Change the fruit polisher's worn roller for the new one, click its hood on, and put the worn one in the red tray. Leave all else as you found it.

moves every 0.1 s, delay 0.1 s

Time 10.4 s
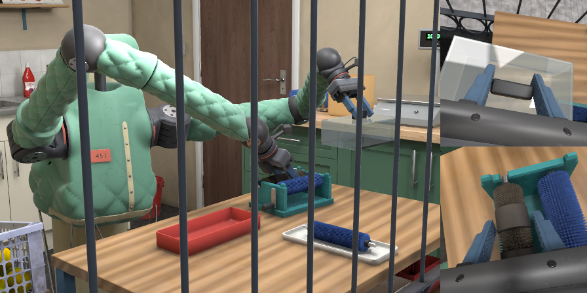C511 R552613691553573543563500422053e415511637 L609568707544572446422500437052e575581850

hold
R498498500500500500460
R498498500500500500460
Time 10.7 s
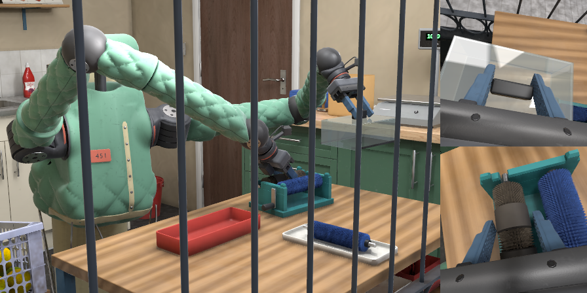C511 R552613691553573543563500422053e415512637 L609568707544572446422500437052e575581850

R499498500500500499460
R499498501500500499460
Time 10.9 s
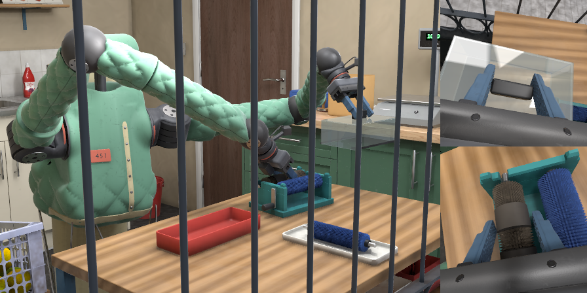C511 R552613691553573543563500422044e415512637 L609568707544572446422500437052e575581850

R499499501500500500490
R499499501500500500490
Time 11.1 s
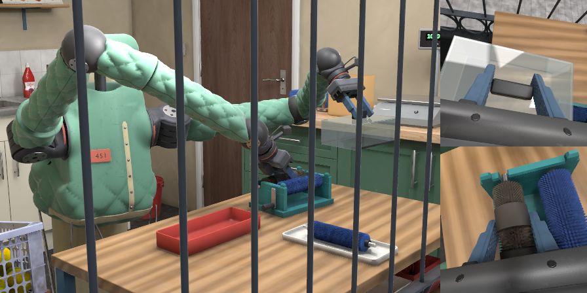C511 R552613691553573542563500422043e415512637 L609568707544572446422500437052e575581850

R499497500500500500490
R498491500
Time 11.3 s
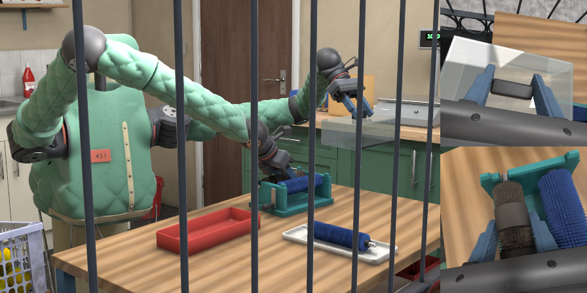C511 R552613691553573542563500422043e415512637 L609568707544572446422500437052e575581850

R498483500
R498473501e499493505
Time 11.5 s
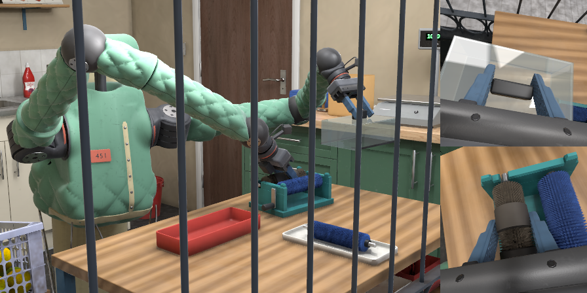C511 R552612691553573543563500422043e415511637 L609568707544572446422500437052e575581850

R498465499e495490505
R494457493e488489502
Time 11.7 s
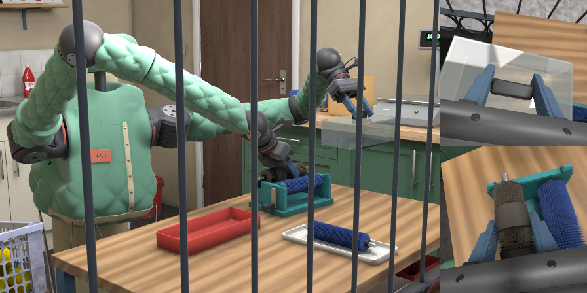C511 R552607691553573542563500422043e413509638 L609568707544572446422500437052e575581850

R487457484500499500500e481491495
R478471472500498500500e475501483
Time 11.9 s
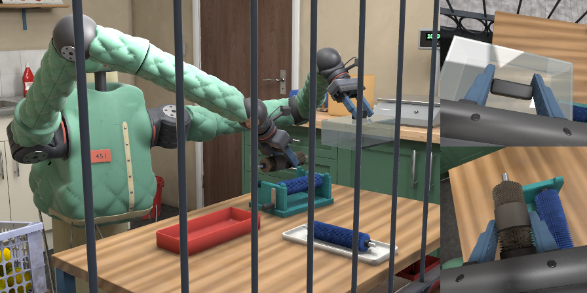C511 R550597689553574542563500422043e409505639 L609568707544572446422500437052e575581850

R471488462500498499500e472511474
R467499456501498500500e470517470
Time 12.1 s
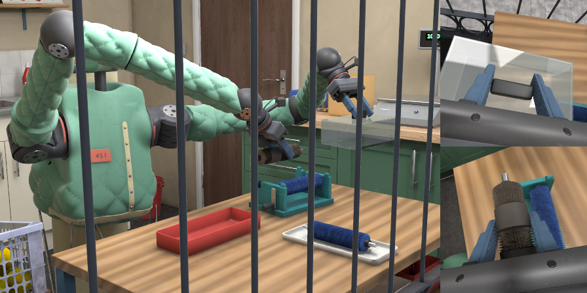C511 R545592683553573543564499423043e402503636 L609568707544572446422500437052e575581850

R466502455501497500500e471518472
R467502457500497500500e472518474
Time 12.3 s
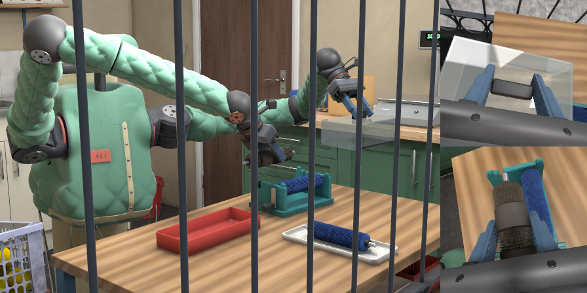C511 R540592675552573544565500424043e394505630 L609568707544572446422501437052e575581850

R466502457
R467502458500498500500
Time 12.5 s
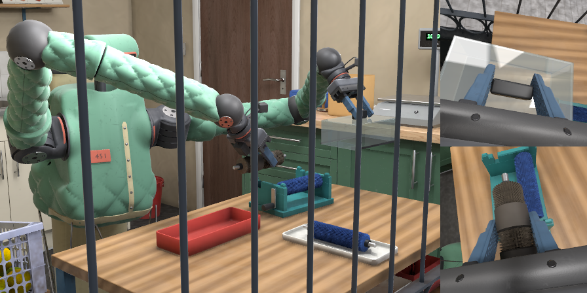C511 R531593663551573545567500425043e386508624 L609568707544572446422500437052e575581850

R466502456
R466502456500498501500e472519481
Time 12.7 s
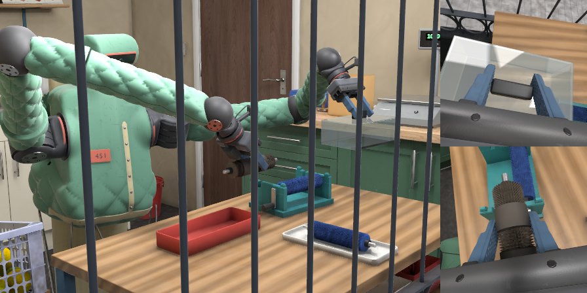C511 R524594654551573546568500426043e378512619 L609568707544572446422500437052e575581851

R467502456499497501500e474516485
R467502457499497500500e475518485
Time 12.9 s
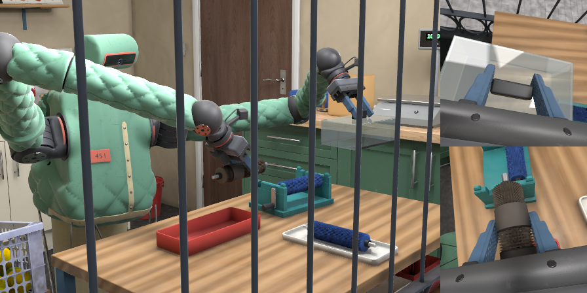C511 R517595644550573547569500427043e370515615 L609568707544572446422501437052e575581851

R467503458500498500500e474520485
R468506458500498500500e477521486
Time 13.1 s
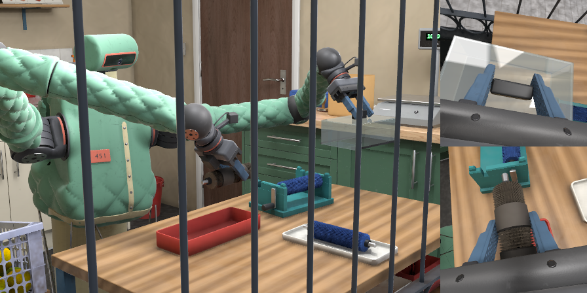C511 R510596635549573548570499429043e363518612 L609568707544572446422500437052e575580851

R471513461500498500500e482523487
R478526471e491525487
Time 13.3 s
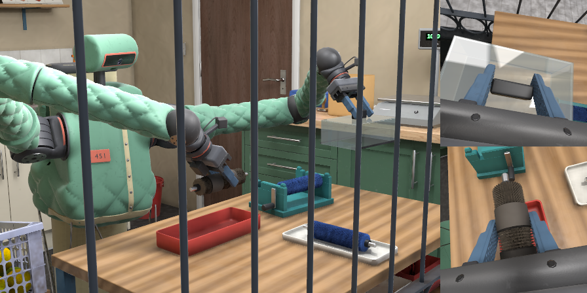C511 R505597628548573548571500429043e356522610 L609568707544572446422500437052e574580851

R486534483500499500500e500525488
R493529493
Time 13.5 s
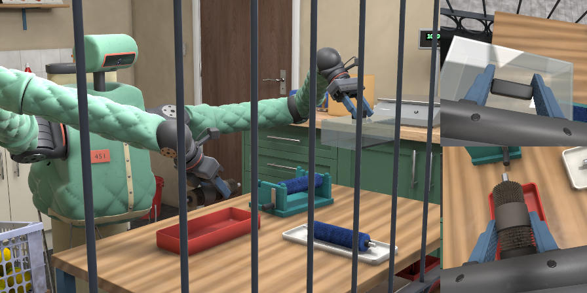C511 R499604621548573549572500430043e352527607 L609568707544572446422501437052e575581851

R497518499
R498508501
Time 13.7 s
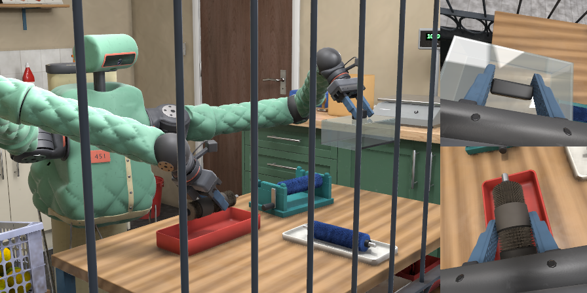C511 R498609619548573549572500431043e351531605 L609568707544572446422500437052e574581851

hold
hold
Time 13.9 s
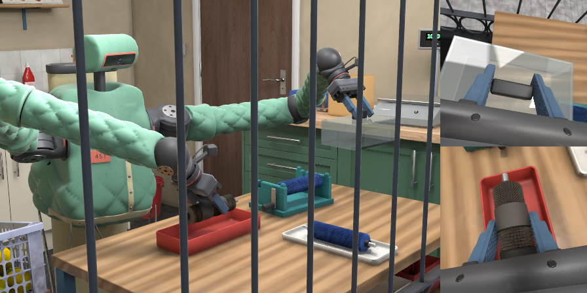C511 R498612620548573549572500431043e352532605 L609568707544572446422500437052e574580851

hold
R499503500
R499508499
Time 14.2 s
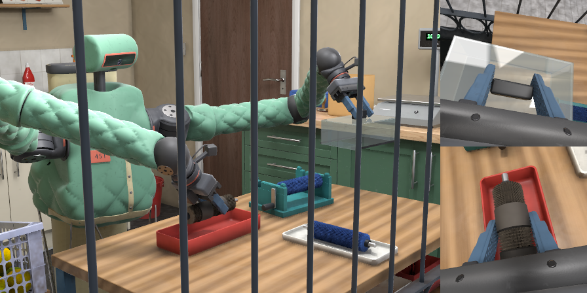C511 R498612620548573549572500431043e351532605 L609568707544572446422500437052e574580851

R498513499
R498515500
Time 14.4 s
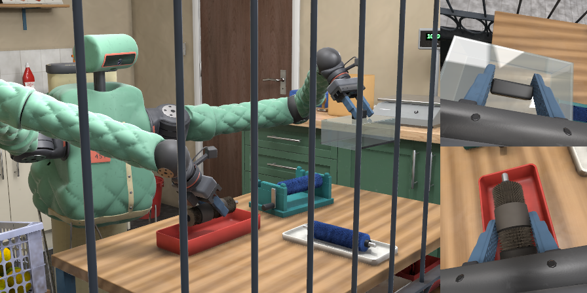C511 R498614619548573549572500431043e352533604 L609568707544572446422500437052e574581851

R499515501
R499515501e512509497
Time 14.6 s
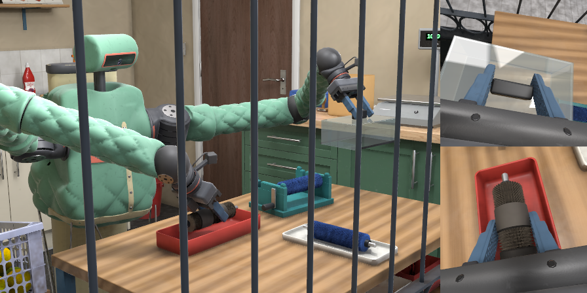C511 R498617619548573549572500431043e352535603 L609568707544572446422500437052e574581851

R498512500
R498509500500500501510
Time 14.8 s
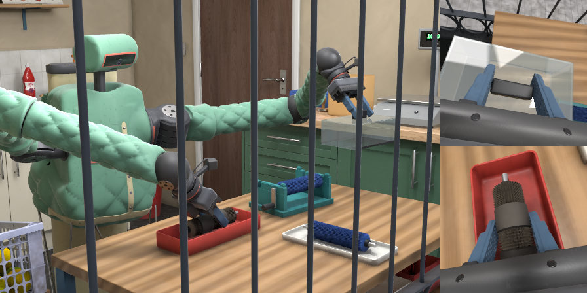C511 R498621619548573549572500431043e353536603 L609568707544572446422500437052e574580851

R499505500
hold
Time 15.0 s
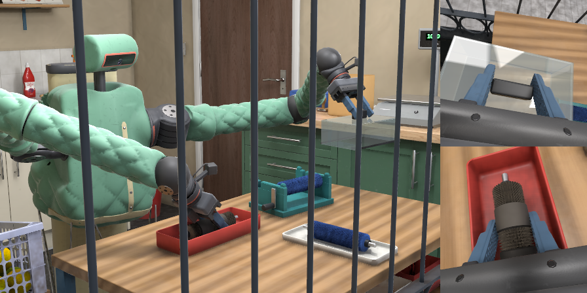C511 R498624619547573549572500431044e354537603 L609568707544572446422500437052e574580851

hold
hold
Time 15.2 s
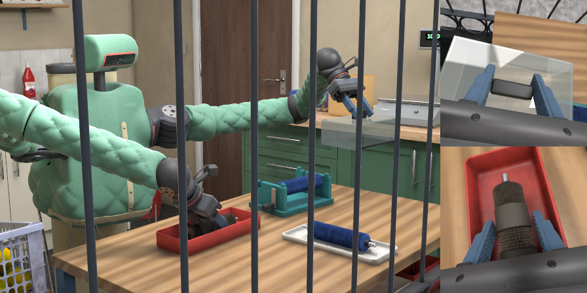C511 R498624619547573549572500431053e354537603 L609568707544572446422500437052e574580851

hold
R499491501
R499482501
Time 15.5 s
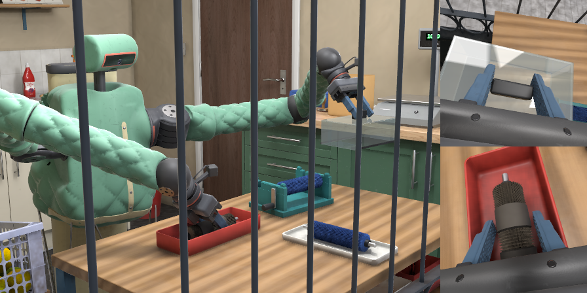C511 R498624619547573549572501431053e354537603 L609568707544572446422500437052e574580851

R498470500
R499459500e500485506
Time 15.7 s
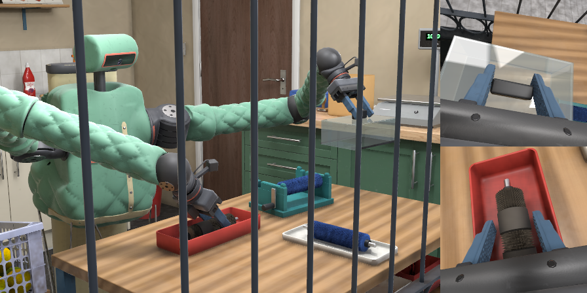C511 R498620619547573549572501431053e354536603 L609568707544572446422500437052e574580851

R503451499500502499500e502479509
R508450498500505500500
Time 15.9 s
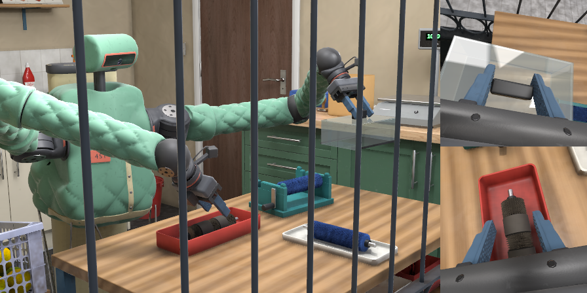C511 R498610619547573549572500430053e352532605 L609568707544572446422500437052e574580851

R518464494500511500500
R528480491500516500503
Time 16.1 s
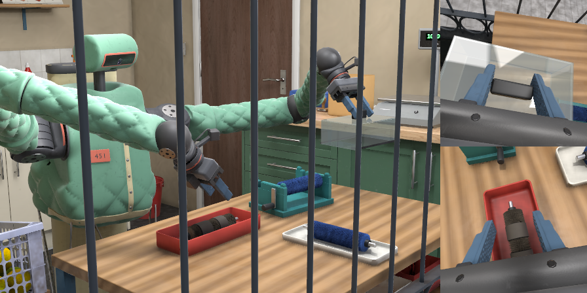C511 R501600618550573546568500427053e352526607 L609568707544572446422500437052e574580851

R533493490500519500500
R533498490500519500500e533483513
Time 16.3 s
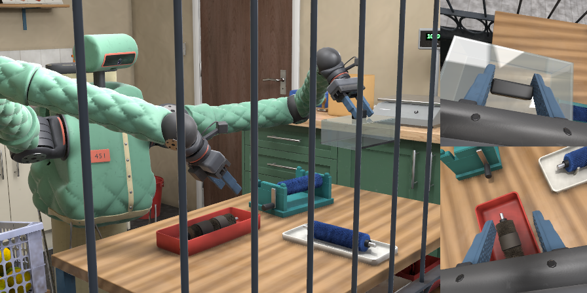C511 R508598616555573540558501419053e355522610 L609568707544572446422500437052e574580851

R531500489499519499500e535482515
R530501489499519499500e537482517
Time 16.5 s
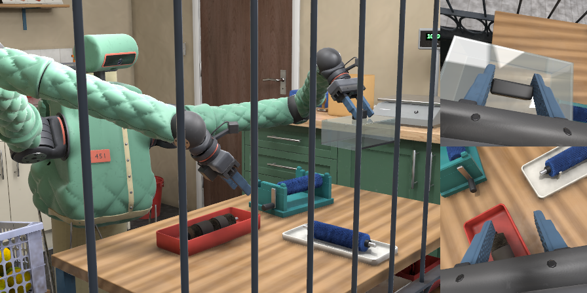C511 R515598614560573532546501411056e361518613 L609568707544572446422500437052e575580851

R531500489500520499500
R531501489500520500500
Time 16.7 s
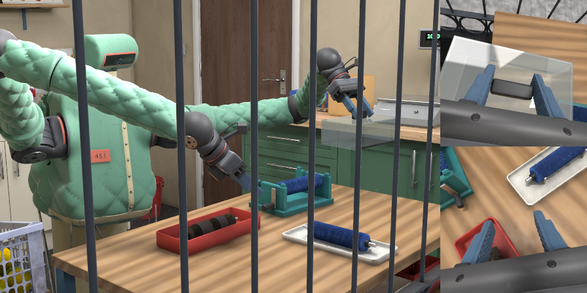C511 R520598612563573525537500407056e368513616 L609568707544572446422500437052e574580851

R532501489499520500500
R530501489499519500503
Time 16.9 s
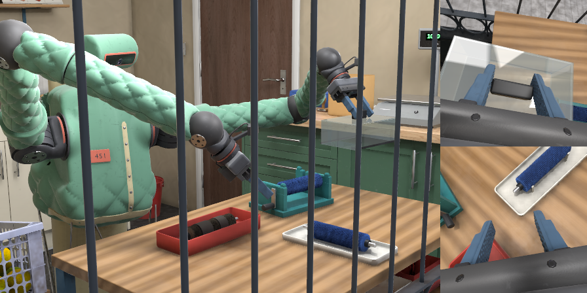C511 R529599609567573514519501402056e376508621 L609568707544572446422501437052e575580851

R530500489499519500500
R530501489499519500504
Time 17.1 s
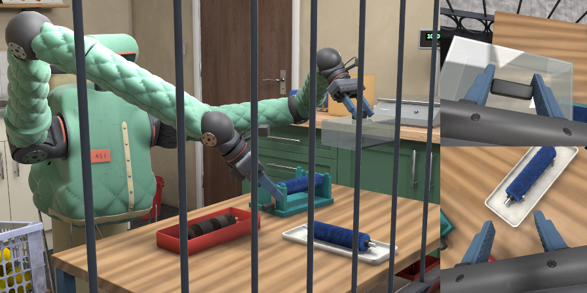C511 R536599606568574504505501400059e385503628 L609568707544572446422500437052e575580851

R529501489499519499500
R529501489499519499500
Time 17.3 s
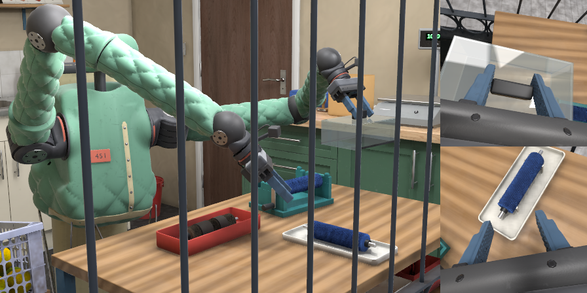C511 R543600604567574495492500400060e395499636 L609568707544572446422500437052e575581851

R527500490500518500500e553502536
R525500491500517500500e542510522
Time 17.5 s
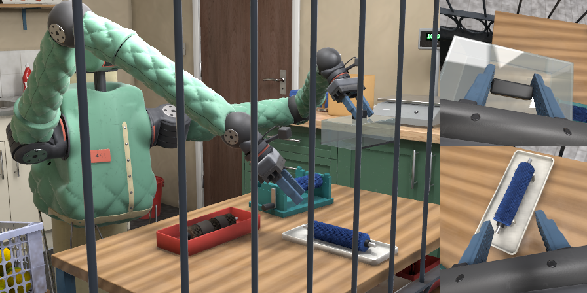C511 R548600602567573488482500402060e406496645 L609568707544572446422501437052e575581850

R523501490499516500500e536516513
R523501489499517500503e536520511
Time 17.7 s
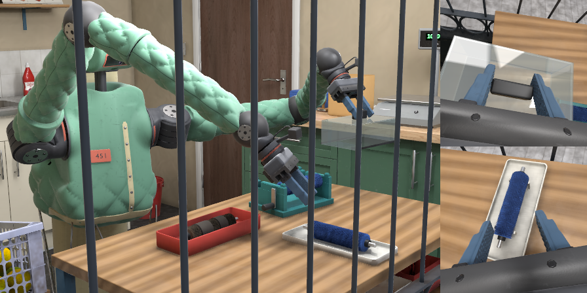C511 R555601600564574478467501406060e413497650 L609568707544572446422500437052e575581850

R525500490499518500500e538523511
R528500491499519500500e540527511
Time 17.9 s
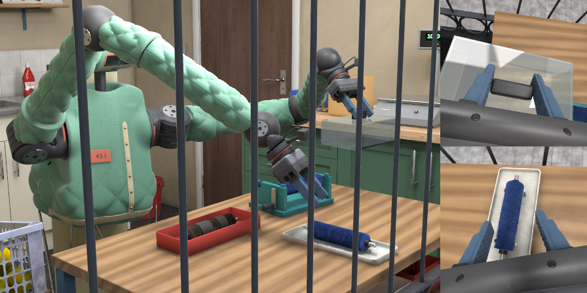C511 R560601597561574470455500411063e419499652 L609568707544572446422501437052e575581850

R527504491500518500500e540531509
R525510491500517499500e539537505
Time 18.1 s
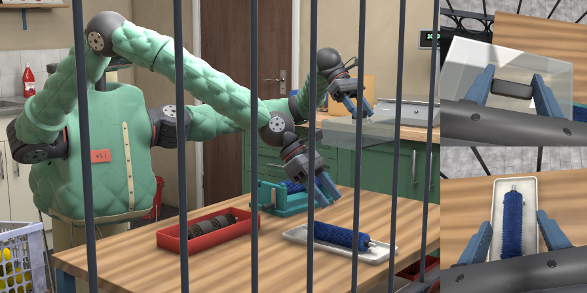C511 R567601595556574462443500418063e426503655 L609568707544572446422500437052e575581850

R520516492499515499500e534539500
R510517495499509500500e522533493
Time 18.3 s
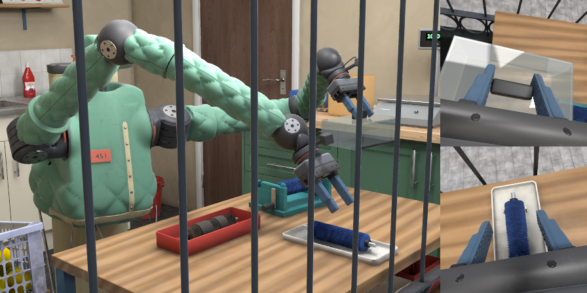C511 R572604593551573455434500425063e433508657 L609568707544572446422500437052e575581850

R502513499e512524490
R498505500
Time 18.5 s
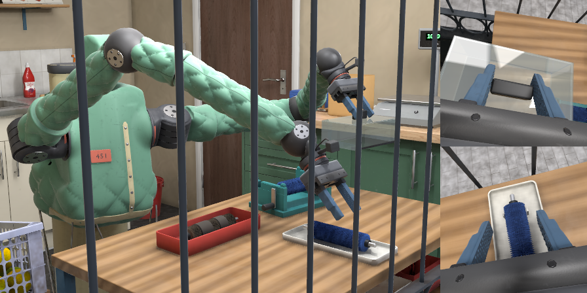C511 R574609592548574452430500429063e437513656 L609568707544572446422500437052e575581850

hold
hold
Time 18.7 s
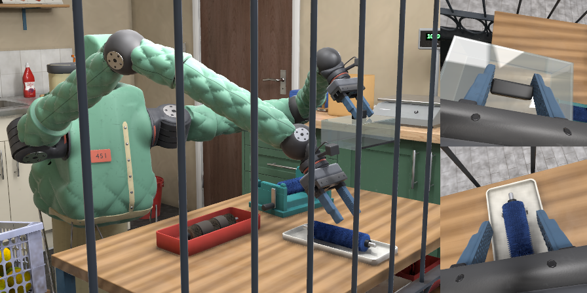C511 R574609592548573452430500429063e437515655 L609568707544572446422501437052e575581850

hold
R499506500e505518490
